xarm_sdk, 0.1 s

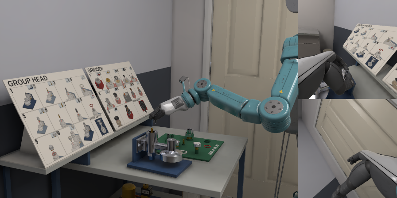R 311 -463 363, 94 33 -1, 32 -89 33, 96, tips 15 -12 123, 21 106 124, 4 106 125. L 476 561 170, 76 5 -64, 7 -100 1, 2, tips 18 -34 106, 19 -57 108, 6 -45 64. Base. Camera -304 1555 485, 62 -76 -19, -78 -63 1
right.set_servo_cartesian([310.8, -463.4, 362.7, 92.5, -71.0, 107.1])
right.set_gripper_position(850)
right.move_thumb(15.0, -12.0, 123.1)
right.move_index(21.2, 105.6, 124.3)
right.move_middle(4.0, 106.3, 125.3)
left.set_servo_cartesian([476.4, 561.1, 170.1, 179.5, -50.1, 4.7])
left.set_gripper_position(19)
left.move_thumb(18.0, -33.7, 106.2)
left.move_index(18.9, -56.9, 107.9)
left.move_middle(6.3, -44.7, 64.2)
base.move(0.0, 0.0, 0.0)

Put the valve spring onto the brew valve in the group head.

right.set_servo_cartesian([311.1, -463.6, 362.3, 92.5, -71.0, 107.0])
left.set_servo_cartesian([462.3, 592.1, 174.0, 180.1, -49.8, 8.7])
left.set_gripper_position(0)
left.move_thumb(18.6, -35.9, 104.5)
left.move_index(19.6, -52.4, 105.8)
left.move_middle(6.3, -44.7, 64.1)
base.move(0.0, 0.2, 0.0)
